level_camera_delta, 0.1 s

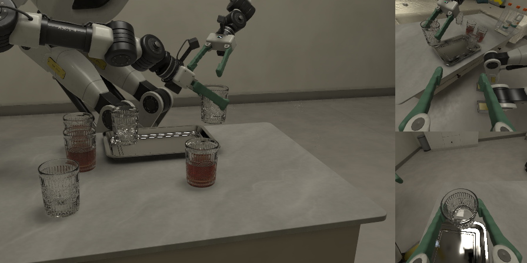R 55 328 1198, 73 57 38, 46 0 -89, 76. L 32 300 1477, -41 56 -72, -87 0 50, 96. Camera 468, 1 34 94, 100 -2 0

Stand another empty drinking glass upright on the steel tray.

R460507529500487500482 L500500500
